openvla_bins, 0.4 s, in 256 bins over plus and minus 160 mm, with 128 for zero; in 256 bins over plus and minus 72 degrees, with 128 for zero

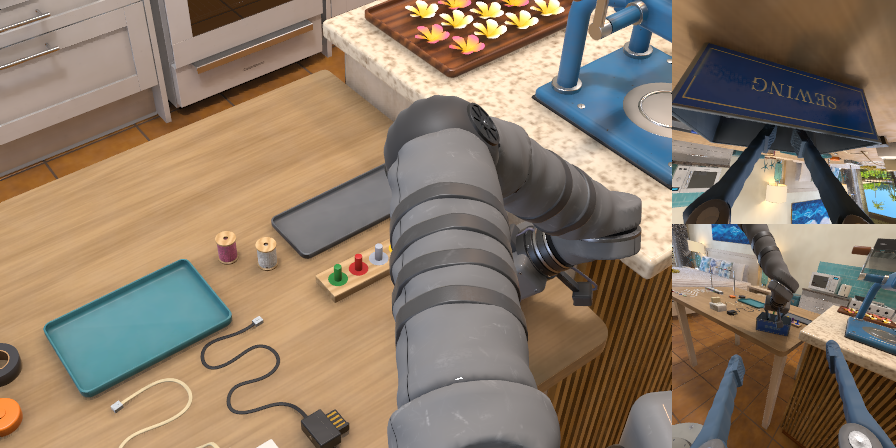R 553 115 1008, -87 -16 46, 36 -85 39, 124. L 142 95 1192, -66 38 65, -33 62 -71, 23. Camera 935, -2 -73 -69

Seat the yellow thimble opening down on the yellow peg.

128 128 128 128 128 128 255 128 135 135 128 128 128 48
